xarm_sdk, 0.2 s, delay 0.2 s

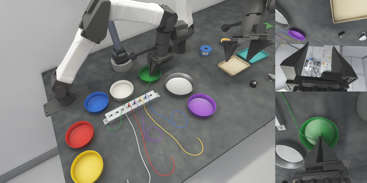R 138 83 17, 1 -12 -99, -100 -10 0, 4. L 338 341 113, 46 -32 -83, 47 88 -8, 75. Camera 586 -179 539, -58 24 -78, 48 87 -9
right.set_servo_cartesian([138.1, 83.3, 16.6, -180.0, -6.7, -84.5])
right.set_gripper_position(44)
left.set_servo_cartesian([338.2, 341.1, 113.1, -174.5, 33.6, 154.6])
left.set_gripper_position(850)

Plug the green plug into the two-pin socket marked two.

right.set_servo_cartesian([137.5, 80.2, 24.5, -179.9, -6.9, -85.3])
right.set_gripper_position(0)
